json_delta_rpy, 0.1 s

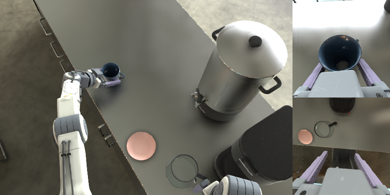R 599 113 348, 0 0 -100, 0 -100 0, 80. L 633 774 36, 75 13 -64, 17 -99 0, 75. Camera 426 171 1084, 24 36 -90, 85 -52 2

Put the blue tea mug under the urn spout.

{"left": {"position": {"x": 1.5, "y": -4.2, "z": 11.0}, "rotation": {"roll": -0.1, "pitch": 0.0, "yaw": -0.3}, "grip": 0.81}}
